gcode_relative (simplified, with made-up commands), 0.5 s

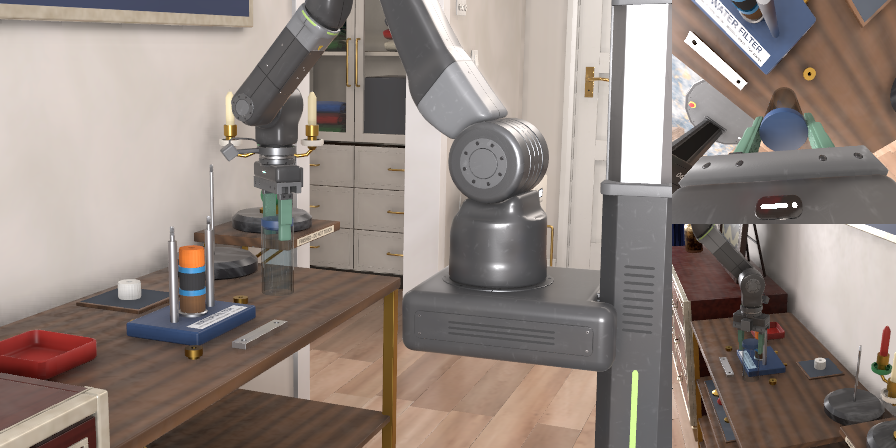R 511 -123 148, 0 1 -100, 76 -64 -1, 57. Base. Camera -297 1435 476, 40 -90 -18, -91 -41 0

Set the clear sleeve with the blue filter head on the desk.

G91 G1 X-1.1 Y-1.2 Z-32.1 A0.0 B0.0 C0.0 S51.3
